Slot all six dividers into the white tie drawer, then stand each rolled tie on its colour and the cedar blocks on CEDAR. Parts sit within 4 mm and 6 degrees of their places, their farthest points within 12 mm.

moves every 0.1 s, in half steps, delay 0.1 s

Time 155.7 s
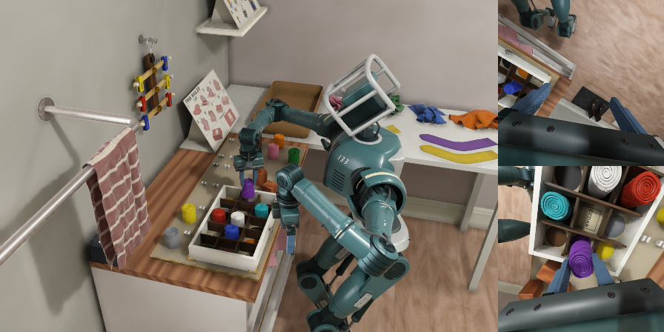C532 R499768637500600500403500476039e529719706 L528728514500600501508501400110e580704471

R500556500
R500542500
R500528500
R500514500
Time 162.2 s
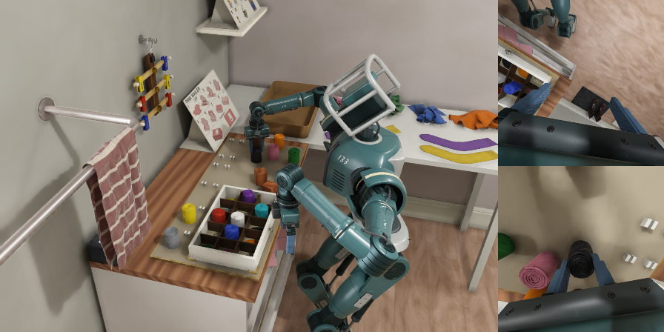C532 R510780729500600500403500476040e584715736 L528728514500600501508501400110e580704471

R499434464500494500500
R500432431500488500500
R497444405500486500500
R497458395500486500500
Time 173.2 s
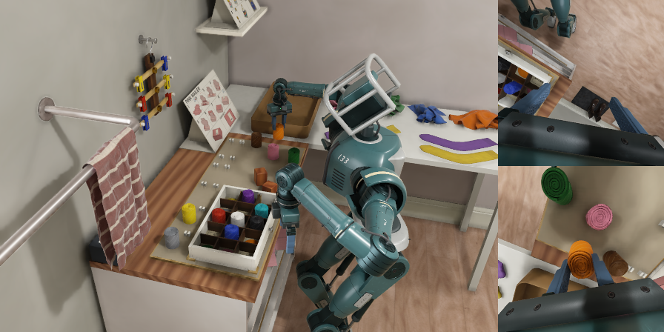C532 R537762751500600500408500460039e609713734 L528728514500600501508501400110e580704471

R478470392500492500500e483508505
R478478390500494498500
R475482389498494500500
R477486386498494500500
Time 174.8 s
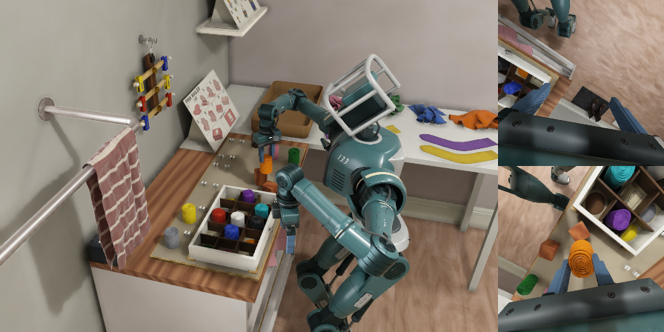C532 R517752656501600500417501444039e543714721 L528728514500600501508501400110e580704471

R475504389498494502500e409498415
R477504388498494500500e418496407
R477506388498494500500e427496404
R477506388498494500500
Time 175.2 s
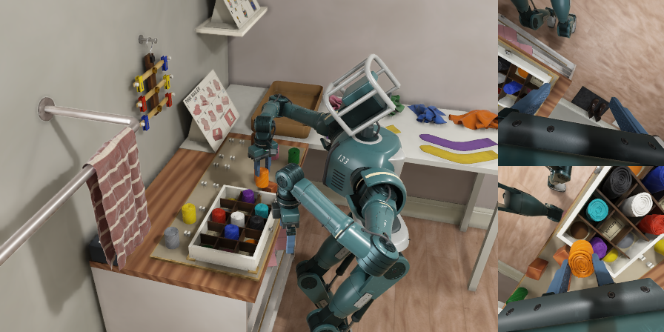C532 R512753632501600500419501441039e525713701 L528728514500600500508500400110e580704471

R477508388498494500500
R477508388500492500500
R477510388500492502500
R478512390498494502500
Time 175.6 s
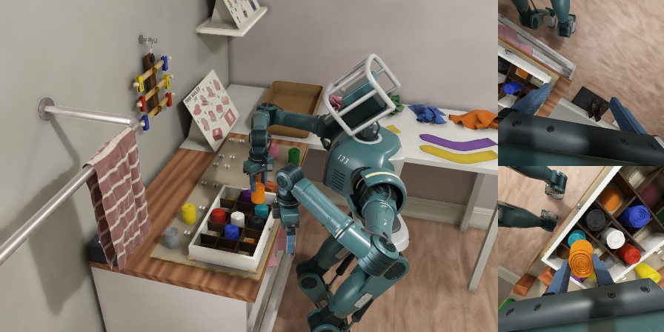C532 R507755609501600500422501437039e515713678 L528728514500600500508500400110e580703471

R476514391498494500500
R476520391498492500500
R479526396498490500500
R485534428498492502500
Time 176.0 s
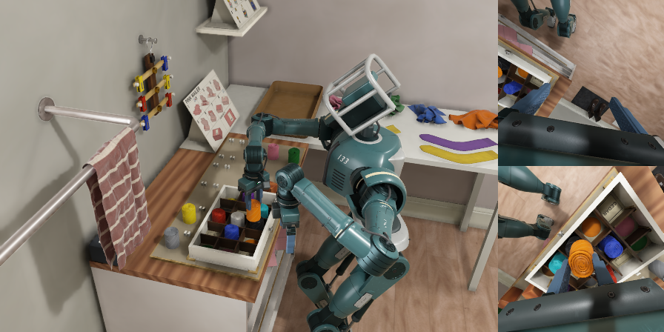C532 R503759585501600500425501434039e513714656 L528728514500600500508500400110e580703471

R491538463498494502500
R494526489
R497510496
hold
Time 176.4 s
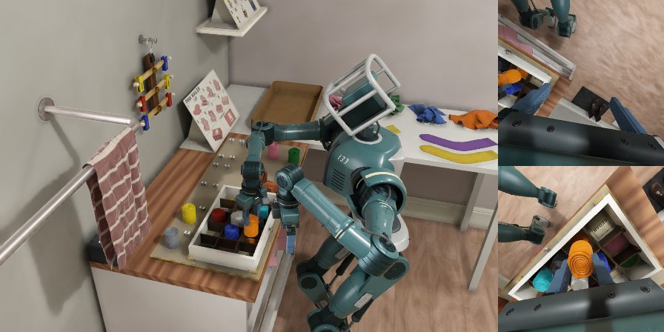C532 R501764578500600500428500431039e513716651 L528727514500600501508501400110e580703471

R500500502
hold
hold
hold
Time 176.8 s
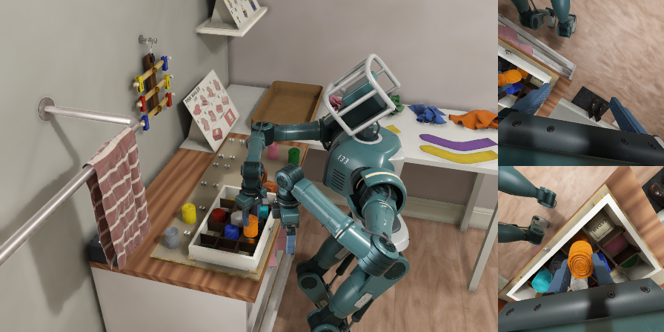C532 R501765578500600499428500431039e513716652 L528728514500600501508501400110e580704471

R498498500
hold
hold
hold
R504506499
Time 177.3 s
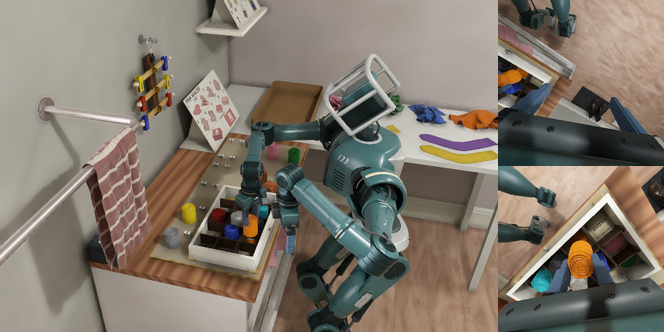C532 R501764578500600499428500431039e513716652 L528728514500600501508501400110e580704471

R506518499502500498500
R506546499
R502570500500500500500
R500568500
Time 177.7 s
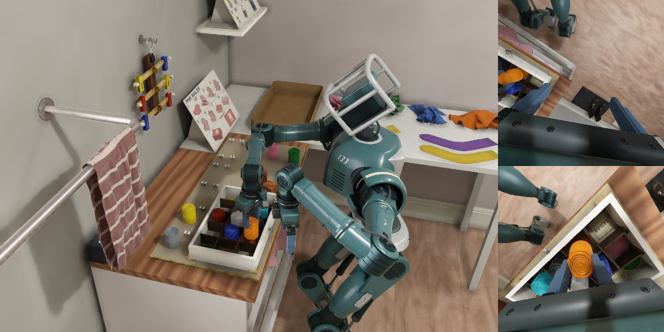C532 R501769578501600500428501431039e513719651 L528727514500600501508501400110e580704471

R500550500
R500526500
hold
hold
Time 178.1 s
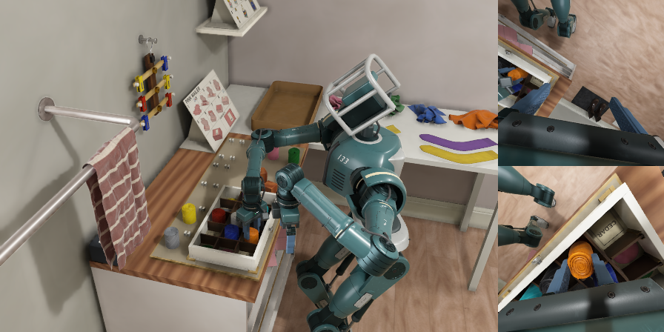C532 R501780578500600500428500431039e514724652 L528728514500600501508501400110e580703471

hold
R500500500500500500522
hold
hold
hold
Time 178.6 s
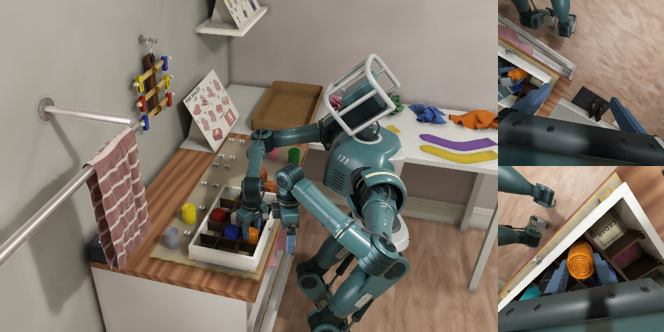C532 R501780578500600500428500431049e514724652 L528728514500600501508501400110e580704471

hold
hold
R500484500
R500460500
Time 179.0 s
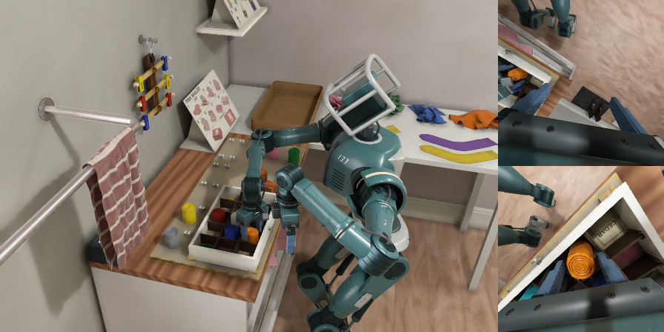C532 R501780578500600500428500431061e514724652 L528728514500600501508501400110e580704471

R500442520500502500500
R503442558500506500500
R504452591500510500500
R506468609500510498500
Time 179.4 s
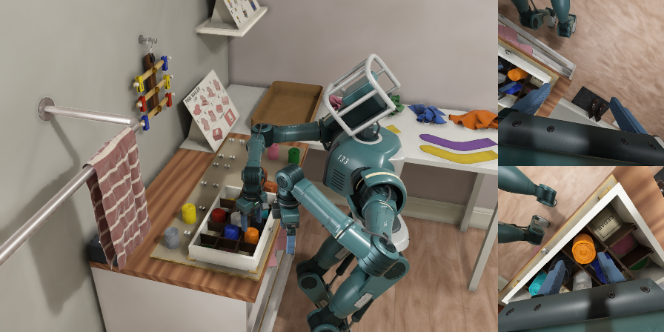C532 R502769586500600500426500433061e513718662 L528728514500600501508501400110e580704471

R504480613500508498500
R507488615502506500500
R507492615502506500500
R507494615502506500500
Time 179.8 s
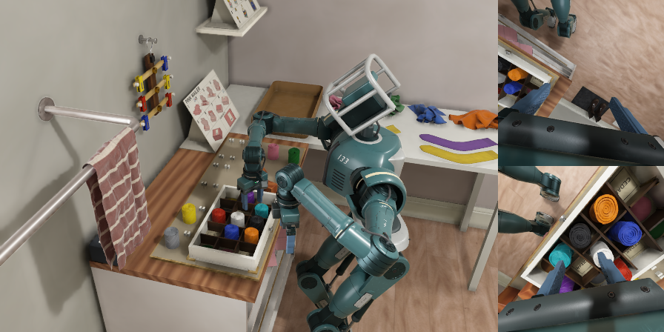C532 R503764609500600500422500437061e518717685 L528728514500600501508501400110e580704471

R505496615500506498500
R504498613500506498500
R506498613502506500500
R507500615502506500500
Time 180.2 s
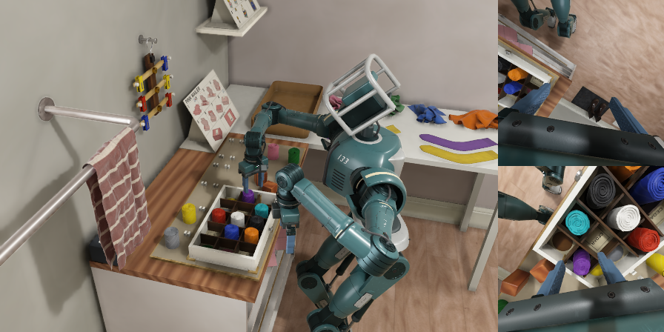C532 R504764633500600499419500441061e529718707 L528728514500600501508501400110e580704471

R507500615502506500500
R505502615500506500500
R504502613500506500500
R507504615502506500500
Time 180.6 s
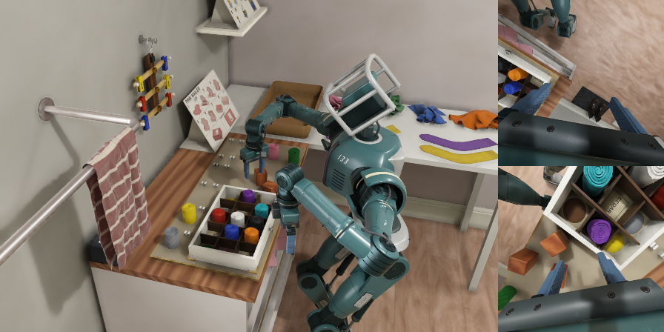C532 R505764658500600499417499444061e547718723 L528728514500600501508501400110e580704471

R506504613502506498500
R506504613502506500500
R505506615500506500500
R507506615500506500500
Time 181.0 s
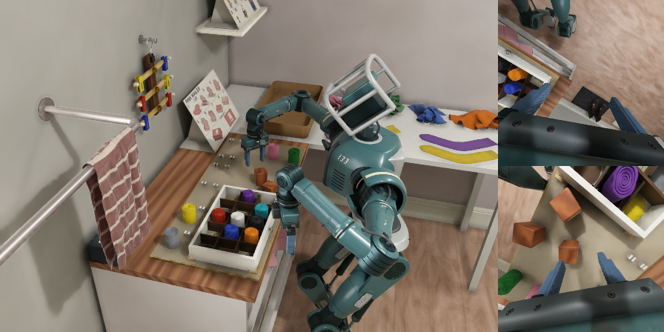C532 R507764682500600500415500448061e565717732 L528728514500600501508501400110e580704471

R507506615500506500500
R504508613502506500500
R504508613502506500500
R504508613500506500500
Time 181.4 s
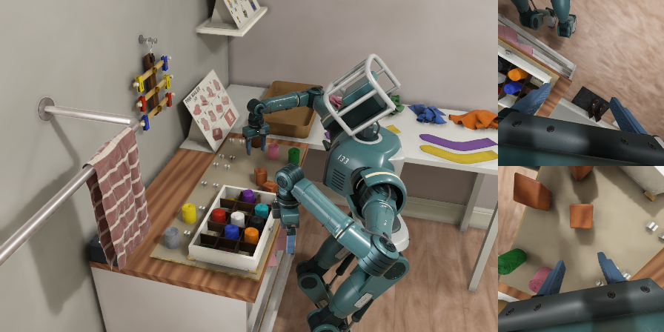C532 R508766703500600500413500451061e576716735 L528727514500600501508501400110e580704471

R507510615500506500500
R507512615502506500500
R504512613502506500500
R504512613500506502500e511504502
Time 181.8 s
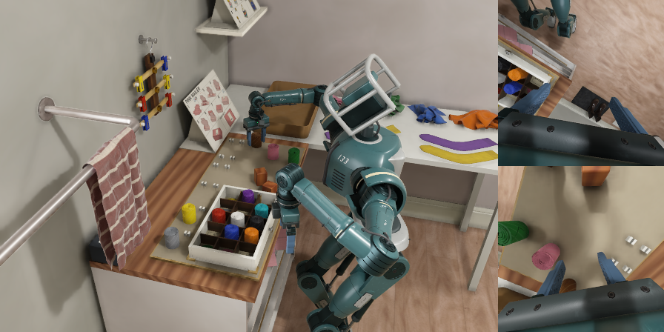C532 R510768728501600500411500455061e584714736 L528727514500600501508501400110e580704471

R504512613500508502500
R506514613502508500500
R505516603502508500500
R503520583502508500500
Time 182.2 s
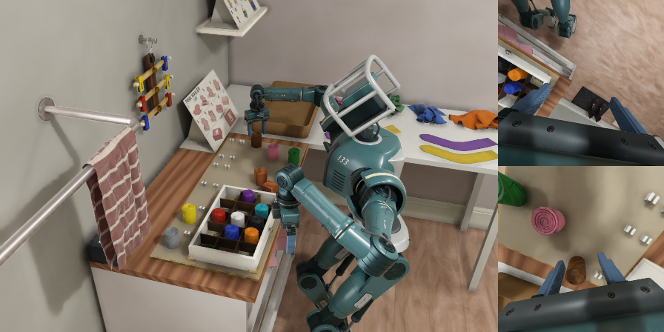C532 R511771755500600500408500461061e583715736 L528727514500600501508501400110e580704471

R502516555
R500508524
R499502504500502500500
hold
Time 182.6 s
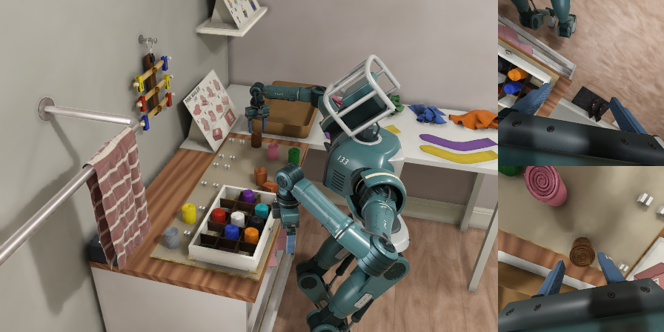C532 R512773764500600500407500463061e581716736 L528727514500600501508501400110e580704471

hold
R497520496500500502500
R497538496
R498542498
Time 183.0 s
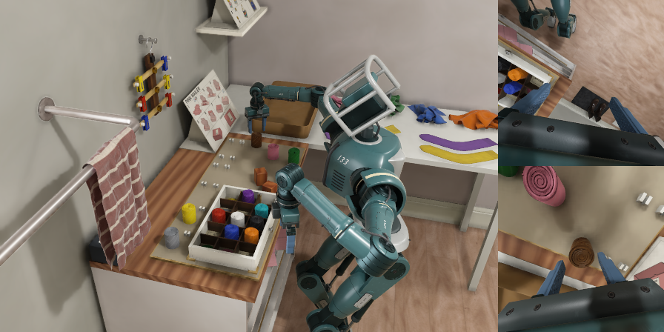C532 R512776764500600500407500464061e581716736 L528728514500600501508501400110e580704471

R498534500
R500520500
hold
hold
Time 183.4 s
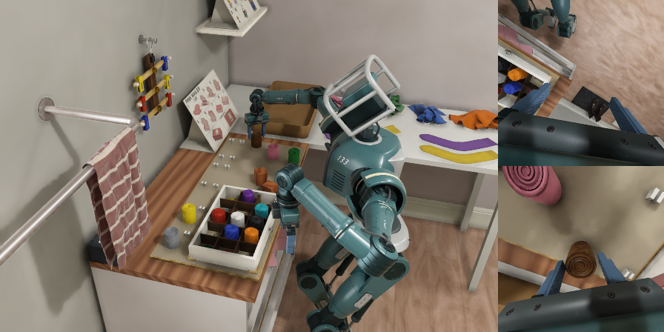C532 R511782764500600500407500464061e580716736 L528728514500600501508501400110e580704471

hold
R500498500500500500480
hold
R500498500
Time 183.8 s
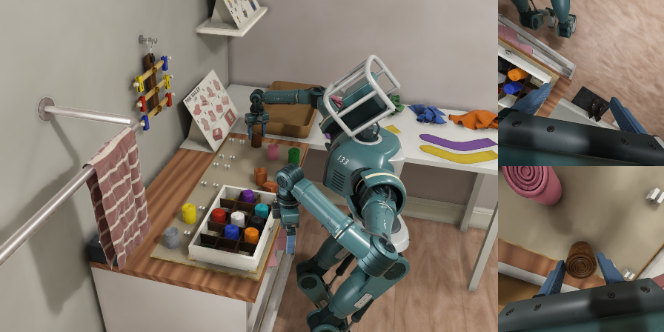C532 R511782764500600500407500464050e580716736 L528728514500600501508501400110e580704471

hold
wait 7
R500500498
hold
hold
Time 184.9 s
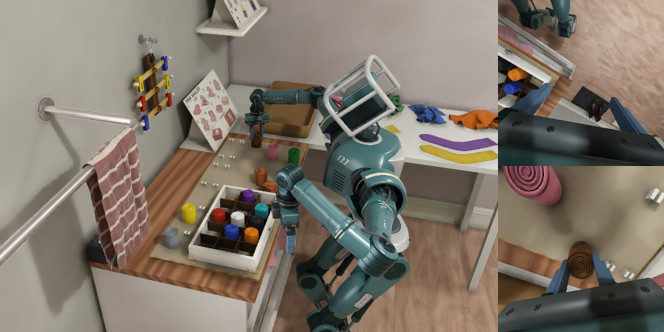C532 R511782764500600500407500464041e580716736 L528728514500600501508501400110e580704471

hold
R502478500
R501456494
R501442463500498500500
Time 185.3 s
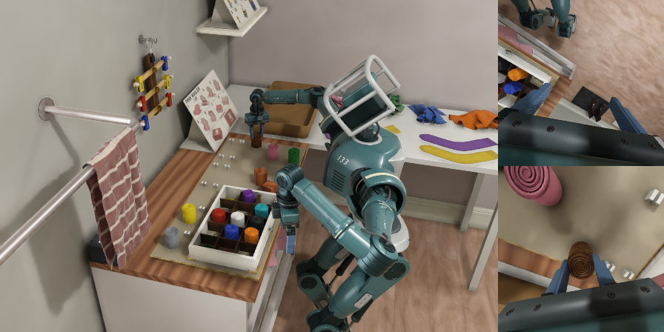C532 R512779764500600500407500464041e581716736 L528728514500600501508501400110e580704471

R503444428500496500500
R505454406500496500500
R505468395
R504478391500498500500
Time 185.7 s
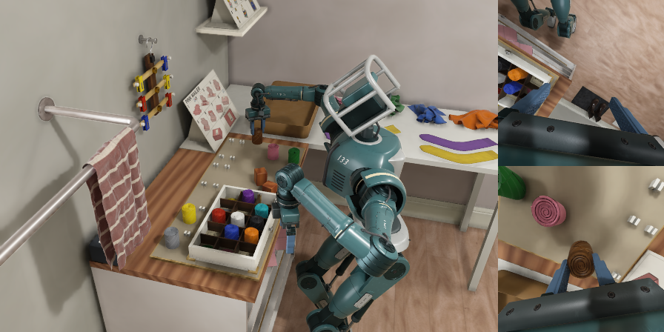C532 R512768748499600500407499462041e587714736 L528728514500600501508501400110e580704471

R506484389500496498500
R506486387
R506488387498498500500
R506490387498496500500
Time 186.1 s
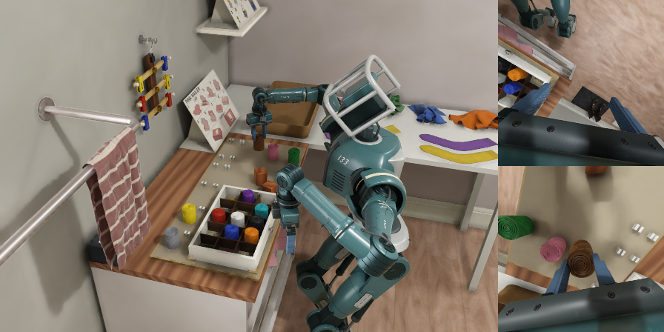C532 R513765725500600501408500460041e587713736 L528728514500600501508501400110e580704471

R506492387
R504492387
R504494389500498500500
R504494389500496500500
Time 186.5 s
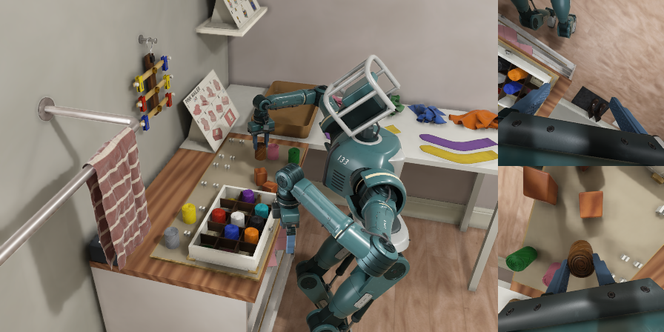C532 R514763704500600501409500459041e581715736 L528728514500600501508501400110e580704471

R504494389e432512486 Le502500500
R504496389498498500500
R504496389498498500500
R506498389498496498500
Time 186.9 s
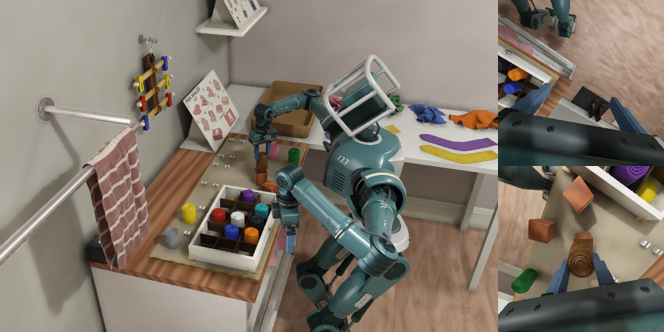C532 R515762678499600500410500457041e562719731 L528727514500600501508501400110e580704471

R506500391
R506502389500498500500
R504502389500498500500e405508434
R504504389500496500500e409504427
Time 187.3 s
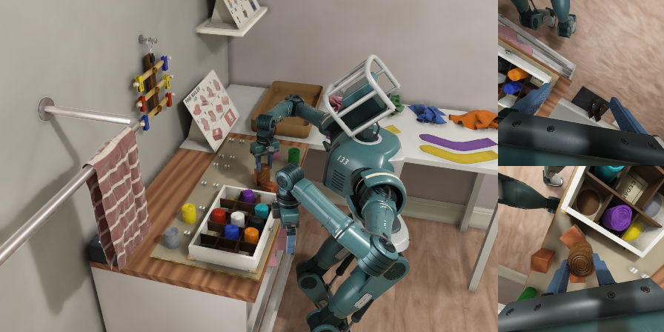C532 R516762654500600500411500455041e542722719 L528727514500600500508500400110e580704471

R505506393498496500500
R505510414498496500500
R503514440
R501510471
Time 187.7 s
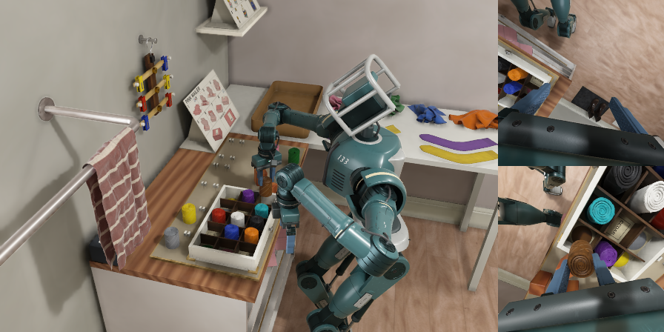C532 R517764635500600500412500452041e530723707 L528728514500600501508501400110e580704471

hold
R500500500
hold
hold
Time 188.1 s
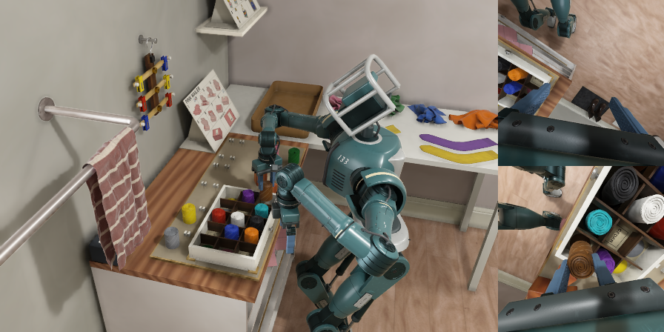C532 R517765632500600500412500452041e528724704 L528728514500600501508501400110e580704471

R502524500
R502548500500498500500
R502560500
R502556498
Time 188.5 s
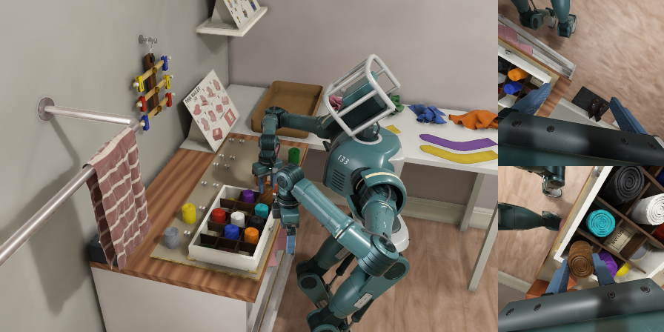C532 R517771631500600500412500452041e529728705 L528728514500600501508501400110e580704471

R502544500
R500528500
R500512500
R500504500
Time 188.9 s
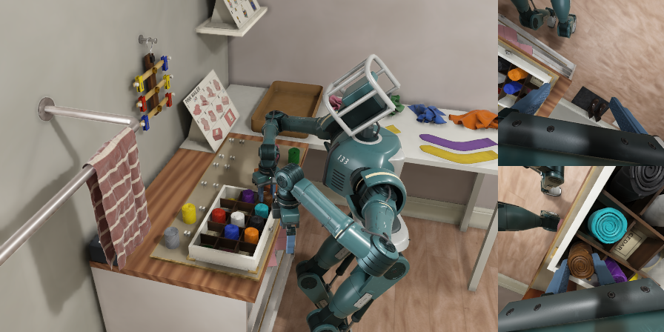C532 R517780631500600500412500452041e530731705 L528727514500600501508501400110e580704471

hold
R500500500
R500500500500500500511
hold
hold
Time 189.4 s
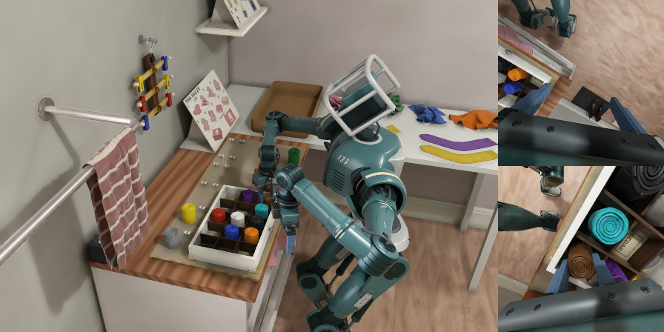C532 R517780631500600500412500452046e530731705 L528728514500600501508501400110e580704471

hold
R500496500
R500478500
R500458500
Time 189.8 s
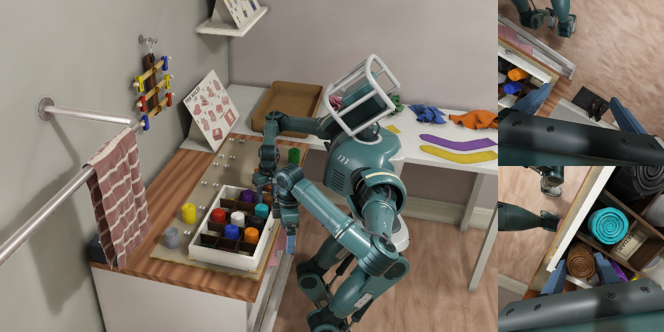C532 R517778631500600500412500452052e530730705 L528728514500600501508501400110e580704471

R500442498
R500440500
R500460500
hold
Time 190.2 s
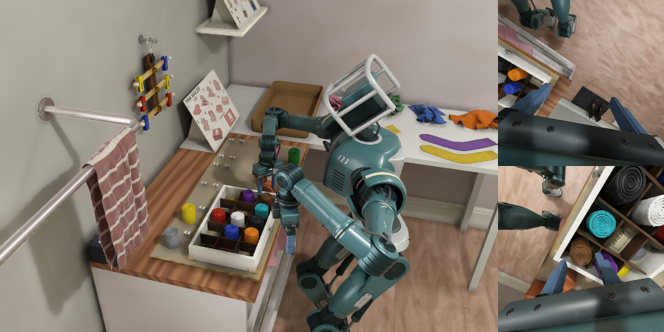C532 R517768631500600500413500452052e528726704 L528728514500600501508501400110e580704471

hold
hold
B500501500
B502504499
B504509498
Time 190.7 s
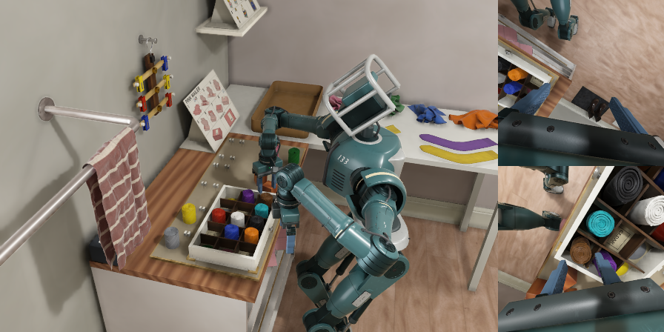C532 R517767631500600500413500452052e528725704 L528727514500600501508501400110e580704470

B506515497
B507520497
B509524496
B510528495
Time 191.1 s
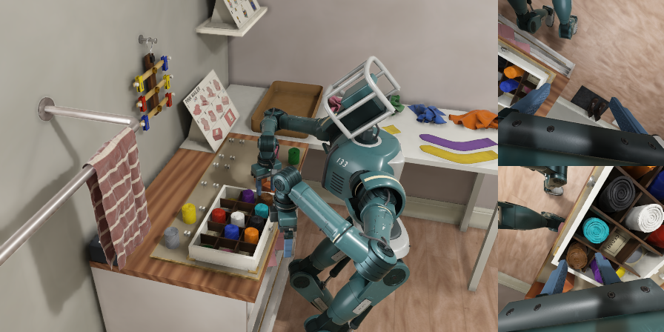C532 R515767625500600500412500452052e527725696 L525727508500600501507501400110e576704463

B512531495
B513534494
B514536494
B514537493
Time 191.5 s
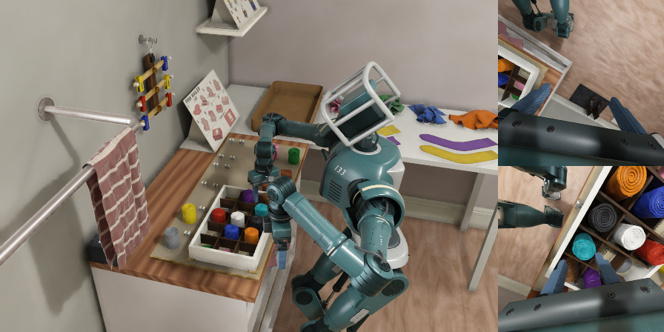C532 R512767613500600500411500454052e524725683 L520727495500600501506501400110e570704449

B515538493
B515538493
B514537494
B514536494
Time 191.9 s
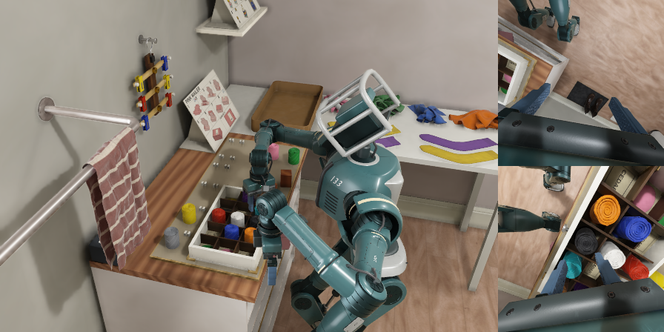C532 R507767598500600500410500456052e521725669 L513728481500600501504501400110e562704433

B513534494
B512532494
B511528495
B509524496
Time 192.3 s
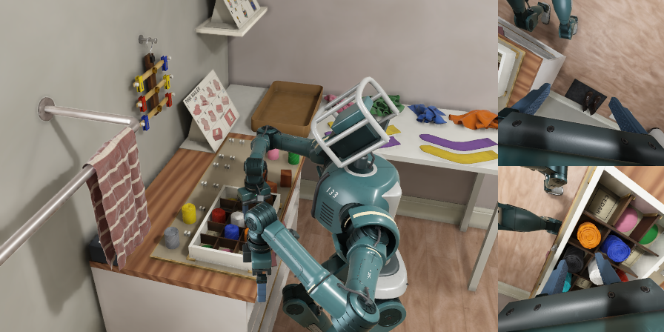C532 R503767585500600500410500457052e518725656 L506728468500600501502501400110e555704420

B508520497
B506516497
B504511498
B502506499
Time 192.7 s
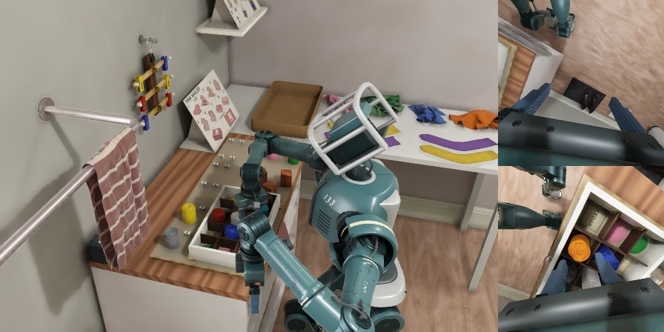C532 R500767578500600500409500458052e516725650 L503728460500600501501501400110e551704413

hold
hold
hold
hold
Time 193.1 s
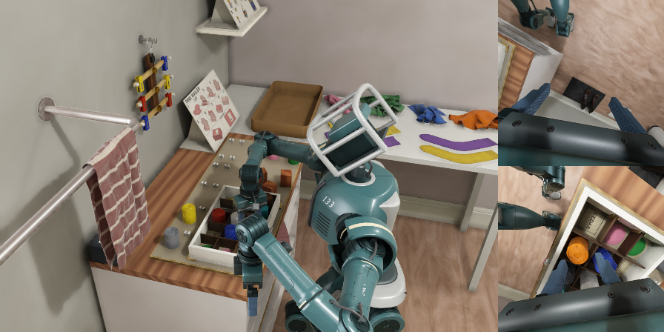C532 R500767577500600500409500458052e516725649 L502728460500600501501501400110e551704413

hold
R470496501500494500509
R438494503500488500500
R411496504500486500500
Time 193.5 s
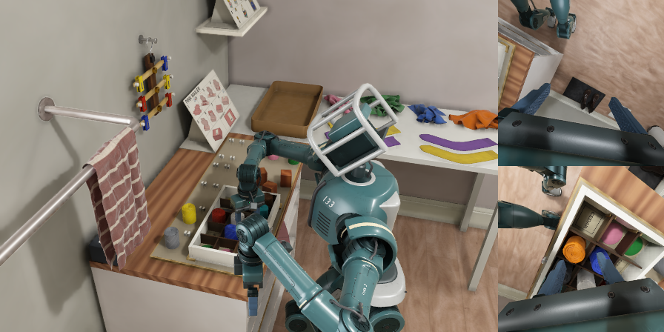C532 R494767578500600500411500454061e515725648 L502727460500600501501501400110e551704413

R397502505500486500500
R391504506500488500500
R389506506500488502500
R389508506500488502500
